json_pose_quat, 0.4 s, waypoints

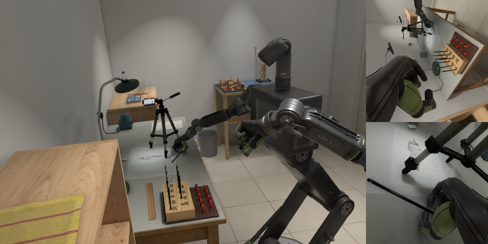R 330 -613 1, 14 8 -99, 75 -66 5, 10, tips 18 29 107, 17 64 108, 7 44 74, -10 40 66, -21 39 60. L 372 261 402, 65 -18 -74, 28 96 2, 10, tips 18 -29 106, 18 -64 108, 7 -44 74, -10 -40 66, -21 -39 60. Base. Camera 788 1033 837, -27 -90 -34, -94 32 -8
{"right": {"position": [0.330, -0.613, 0.001], "rotation": [0.009, -0.907, -0.412, -0.082], "gripper": 0.010, "thumb": [0.018, 0.029, 0.107], "index": [0.017, 0.064, 0.108], "middle": [0.007, 0.044, 0.074], "ring": [-0.010, 0.040, 0.066], "little": [-0.021, 0.039, 0.060]}, "left": {"position": [0.372, 0.261, 0.402], "rotation": [0.360, 0.136, 0.922, -0.043], "gripper": 0.010, "thumb": [0.018, -0.029, 0.106], "index": [0.018, -0.064, 0.108], "middle": [0.007, -0.044, 0.074], "ring": [-0.010, -0.040, 0.066], "little": [-0.021, -0.039, 0.060]}, "base": [0.000, 0.000, 0.000]}

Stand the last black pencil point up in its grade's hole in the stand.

{"right": {"position": [0.330, -0.614, -0.005], "rotation": [0.008, -0.907, -0.413, -0.082], "little": [-0.021, 0.040, 0.059]}, "left": {"position": [0.371, 0.261, 0.402], "rotation": [0.359, 0.136, 0.922, -0.044], "index": [0.018, -0.064, 0.107], "middle": [0.006, -0.043, 0.074]}}
